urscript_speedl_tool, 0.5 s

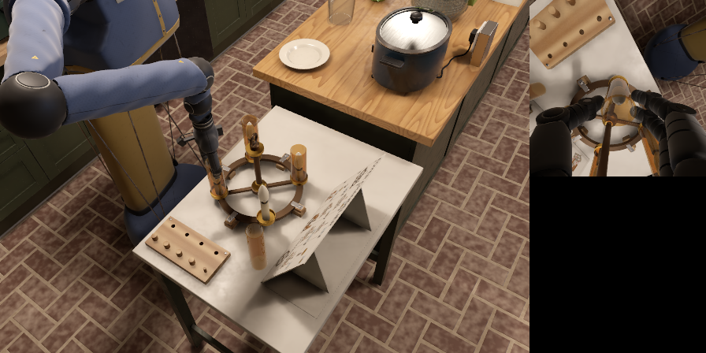R -232 1083 962, 1 100 0, -33 0 94, 43, tips 0 -33 176, 15 31 178, -15 33 178. Base. Camera 1255, -5 77 64, 100 7 0

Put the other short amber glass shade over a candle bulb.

speedl(in_tool([0.000, 0.000, 0.025, 0.00, 0.00, 0.00]), a=5)
rq_move(208)
set_thumb([0.000, 0.000, 0.000])
set_index([0.000, 0.000, 0.000])
set_middle([0.000, 0.000, 0.000])
set_base([0.000, 0.000, 0.000])
